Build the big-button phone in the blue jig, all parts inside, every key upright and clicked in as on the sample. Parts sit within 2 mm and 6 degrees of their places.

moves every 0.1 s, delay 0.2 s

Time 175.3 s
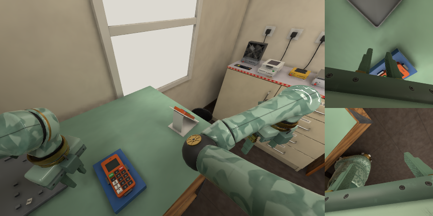C540 R587607320501600501597499523110e523579298 L430604290501600501515499599029e371556247

L445502481499470501500
L454507485499477501500
L467515489500483501500
L480517493500490501500
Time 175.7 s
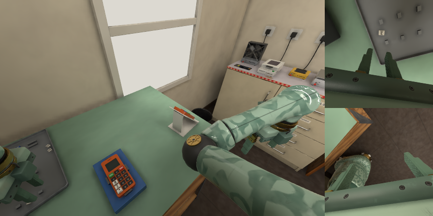C540 R587607320501600501597499523110e523579298 L409605283501600500473500596029e363552229

L491514497500496500500
L498508499500499500500
hold
hold
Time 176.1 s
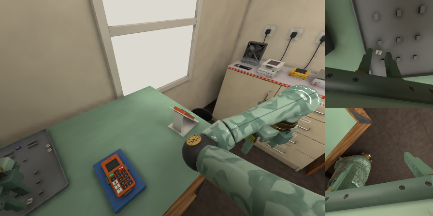C540 R587607320501600501597499523110e523579298 L401612281501600500461500592029e362551219

hold
L500503500500501500491
L500507500
L500508500
L500506499
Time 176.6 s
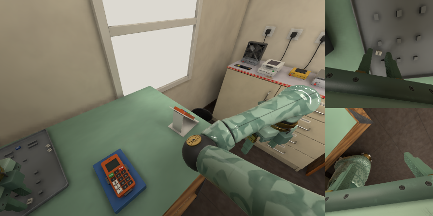C540 R587607320501600501597499523110e523579298 L401613281501600500461500592020e362552219

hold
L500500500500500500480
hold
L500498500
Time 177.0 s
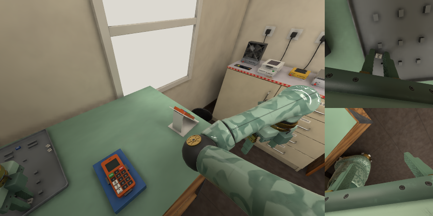C540 R587607320501600501597499523110e523579298 L401616280501600500461501592020e362553220

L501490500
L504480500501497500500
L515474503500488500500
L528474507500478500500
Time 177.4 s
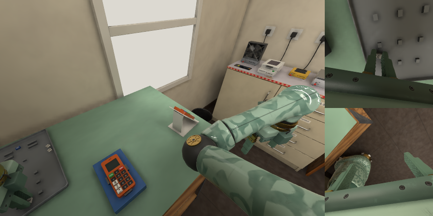C540 R587607320501600501597499523110e523579297 L401614281501600500461501592013e362552220

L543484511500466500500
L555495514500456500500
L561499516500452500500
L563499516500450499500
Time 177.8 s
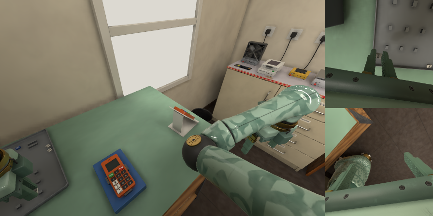C540 R587607320501600501597499523110e523579298 L413604284500600500434500575014e364551230

L563499516500450499500
L563499516500451499500
L561499515501452499500
L556500514501454499500
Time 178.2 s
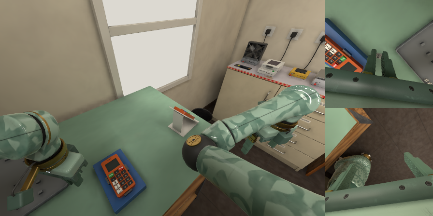C540 R587607320501600501597499523110e523579297 L440604290499600499401499510013e376550257

L544500511501463498500
L531500508501474498500
L518502505501485499500
L507504502500494499500
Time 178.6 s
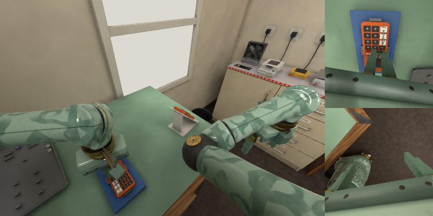C540 R587607320501600501597499523110e522579297 L463604296499600499415499447013e394543276

L502503500
hold
hold
L501502499
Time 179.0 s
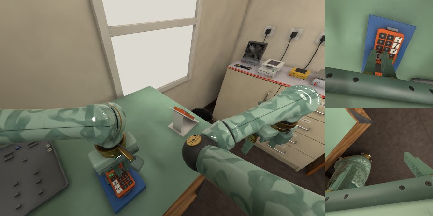C540 R587607320501600501597499523110e523579297 L468605297500600499423500436013e398543279

L501505499500499500500
L501505500
L500504500
L500505499
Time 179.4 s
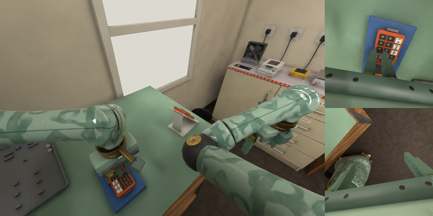C540 R587607320501600501597499523110e523579297 L468607297500600499424500435013e398544279

L500506499
L500507499
hold
L500503499
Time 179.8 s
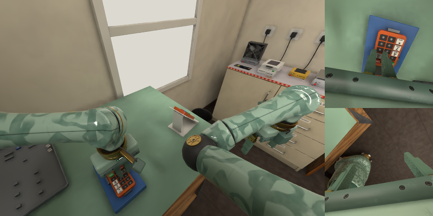C540 R587607320501600501597499523110e523579298 L468608298500600500424500435013e398545279

L500500499
hold
hold
L500500499500500500510
L500500499500500500506
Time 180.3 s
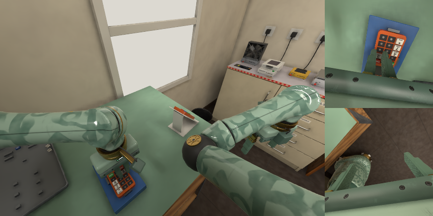C540 R587607320501600501597499523110e523579297 L468608297500600499424500435013e398544279

L500499499
L499494499e498499499
L496489500e496496498
L485490501500501500500e487496492
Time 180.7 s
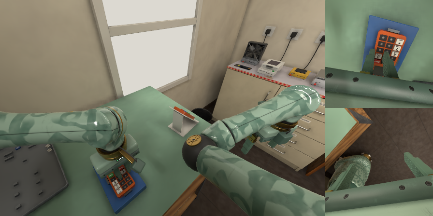C540 R587607320501600501597499523110e523579297 L468608297500600499424500435019e398544279

L472495502500502500500e477499484
L456499503500502500500e468503474
L446500503500503500508e462505466
L441500504500504500500e463505462
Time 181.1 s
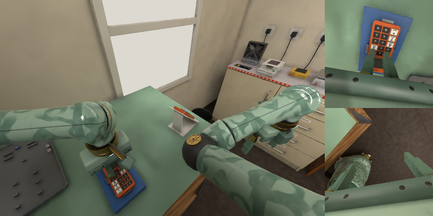C540 R587607320501600501597499523110e523578298 L462604297500600500423500436019e392543275

L439500504500505501500e468505461
L439499504500506501500
L439499504500506501500
L439500504500507501500
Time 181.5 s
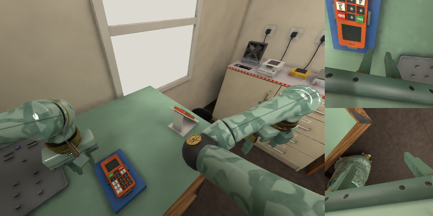C540 R587607320501600501597499523110e523578298 L437604300501600500419500441027e376545258

L438500504500508501500
L439500503500508501500
L440500504500508501500
L439499504500508501500
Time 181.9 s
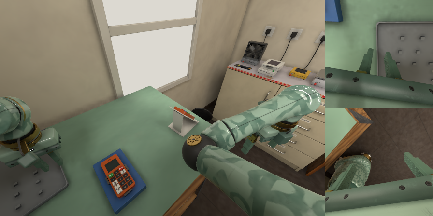C540 R587607320501600501597499523110e523579298 L409604302501600500413500450027e367547242

L440499504500507500500
L439499504500506500500
L439500504500506501500
L439500505501505501500
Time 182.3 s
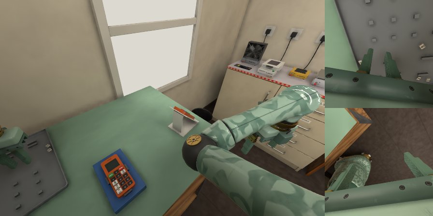C540 R587607320501600501597499523110e523579298 L382604304501600499408501461027e364547234

L441500505501504501500
L445501504500503501500
L449504504500503501500
L462511504
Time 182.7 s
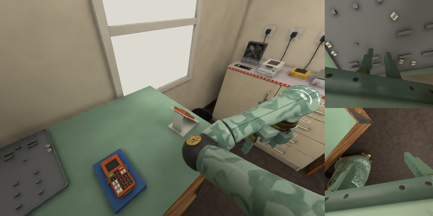C540 R587607320501600501597499523110e523579298 L356605306501600500405501468027e365548234

L475517503501501502500
L488515502
L496510502
L500505501
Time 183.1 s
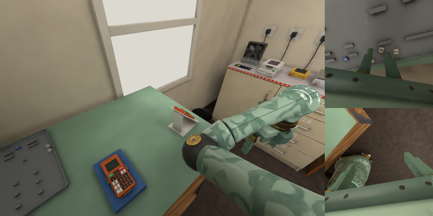C540 R587607320501600501597499523110e523579297 L338609308501600499404501471027e367551242

hold
hold
hold
hold
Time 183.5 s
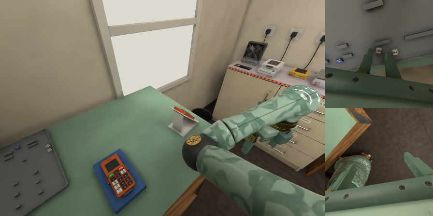C540 R587607320501600501597499523110e523579298 L337612308500600500404500471027e368552242

hold
L501499501
hold
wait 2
L501504499500499500491
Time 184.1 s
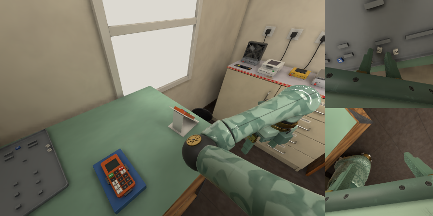C540 R587607320501600501597499523110e523579298 L337612308500600500404500471027e368552243

L501508500
L500507500500499500500
L500505500
L500503499
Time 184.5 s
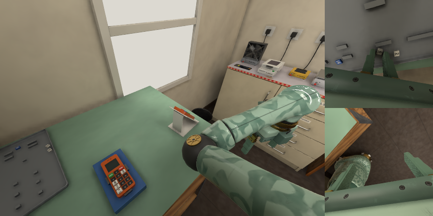C540 R587607320501600501597499523110e523579298 L337614309500600500404500470018e368553243

L500501499500500500482
hold
hold
hold
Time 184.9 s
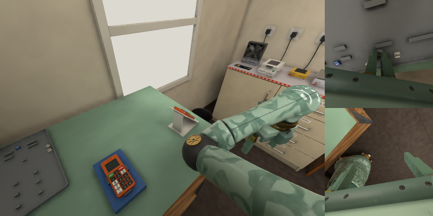C540 R587607320501600501597499523110e523579298 L337616308500600500405500470010e368554243

L501497500
L501490500
L503482499
L513474498500502500500
L526472497500504500500
L541482496500507499500
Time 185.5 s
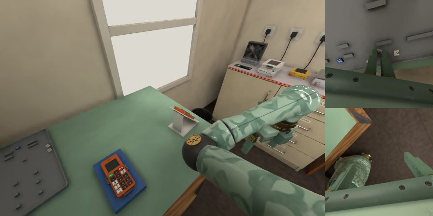C540 R587607320501600501597499523110e523579297 L338612309500600500405500470010e368552242

L554493495499509499500e494493484
L561499494499512499500
L562500495500515499500
L563500494499517499500
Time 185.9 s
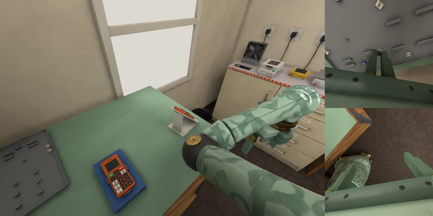C540 R587607320501600501597499523110e523579298 L355604307499600500402499479010e365548235

L564500494499519499500
L564500495499520499500
L563500495499520499500
L564500494500521499500
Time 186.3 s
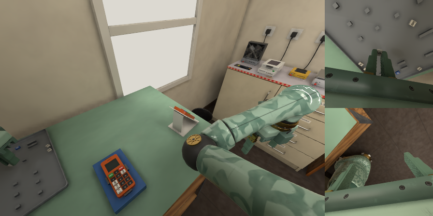C540 R587607320501600501597499523110e523578298 L385603304499600500400499508010e365548235

L564500494500521499500
L563500495499521499500
L564500495499521499500
L563500495500520499500
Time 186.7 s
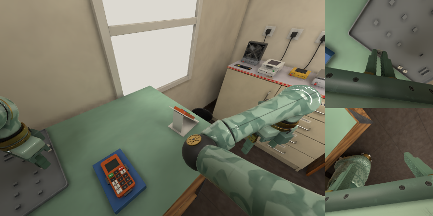C540 R587607320501600501597499523110e523578298 L409603302499600500406499534010e367549242

L562500494500518499500
L563500494500516500500
L563500495500513500500
L560499495500511499500
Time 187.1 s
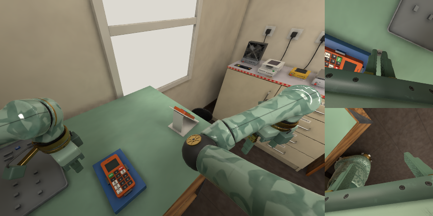C540 R587607320501600501597499523110e523578298 L437604299500600500421500561010e377550258

L554499495500509499500
L543499496500506499500
L530500497500504499500
L515503498500503499500
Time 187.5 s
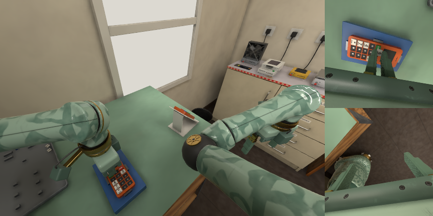C540 R587607320501600501597499523110e523578298 L465604296499600499433500575010e397549277

L506505499
hold
hold
hold
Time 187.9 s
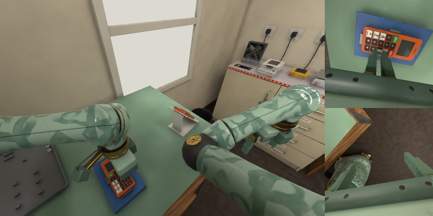C540 R587607320501600501597499523110e523578298 L471605296500600499436501577010e400551279

hold
hold
L500500499
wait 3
L500502499e500506499
L500504499500501500500
L499503499
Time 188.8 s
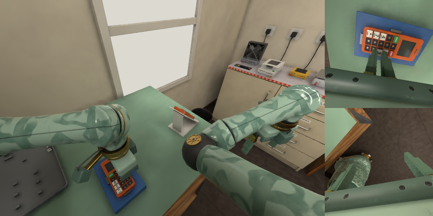C540 R587607320501600501597499523110e523578298 L471605296500600499436501577010e400551279

L499502500
L500501500
L500500499501500500510
L500499499501500500506
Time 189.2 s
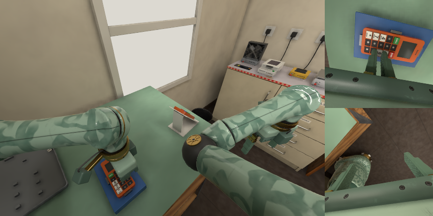C540 R587607320501600501597499523110e523579298 L470607296500600499437501577010e400553279

hold
L500497500
L500495499500500500480
L499496498
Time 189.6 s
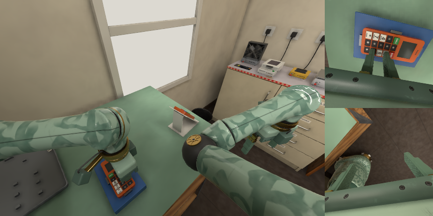C540 R587607320501600501597499523110e523579298 L470607296500600500437500577020e399553279

L498499498
L499502499
L500504499
L500506499
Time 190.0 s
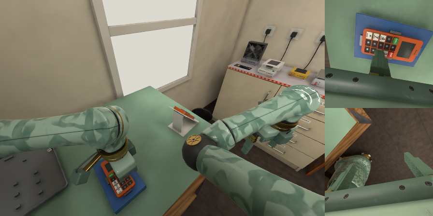C540 R587607320501600501597499523110e523579298 L470606295500600500437500577000e399552279

L500507499
L500507499
hold
L500503499
